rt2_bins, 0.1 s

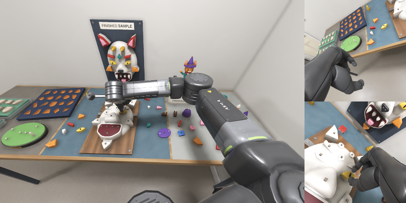R 544 -24 103, 0 0 -100, 97 -24 0, 5, tips 15 31 124, 16 59 126, 6 43 74, -10 40 66, -21 39 60. L 273 418 224, 0 0 -100, -100 0 0, 24, tips 15 -20 124, 15 -74 125, 6 -44 74, -10 -40 66, -21 -39 59. Base. Camera 90 -28 549, 69 -27 -68, -35 -94 1

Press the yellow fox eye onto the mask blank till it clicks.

0 128 128 127 128 128 128 255 128 129 128 128 126 128 128 128 128 128 128 128 128 128 128 128 128 128 128 128 128 190 128 128 128 128 128 128 128 128 128 128 128 128 128 128 128 128 128 128
